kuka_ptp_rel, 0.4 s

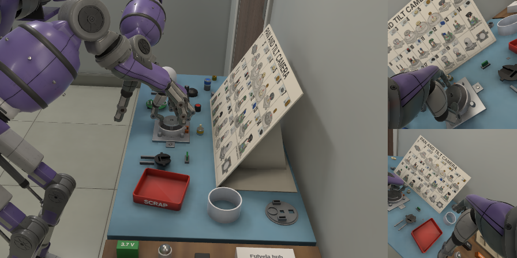R joints 95 56 -40 118 69 -89 29, 518 -207 223, 0 0 -100, 94 34 0, 96, tips 15 -12 123, 21 106 124, 4 106 125, -13 107 122. L joints 126 31 -115 117 46 -77 109, 505 68 35, -2 -1 -100, -98 -18 2, 27, tips 16 -18 107, 16 -76 108, 6 -45 63, -10 -43 56. Torso joints 353. Base. Camera 697 -851 633, -12 83 -55, 98 17 6

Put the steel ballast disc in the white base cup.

R: PTP_REL {A1 0.13, A2 -0.03, A3 0.03, A4 -0.03, A5 0.05, A6 -0.10, A7 0.00}
L: PTP_REL {A1 0.09, A2 -0.72, A3 -1.73, A4 -0.60, A5 -0.74, A6 1.16, A7 1.24}
L: GRIP(12.1)
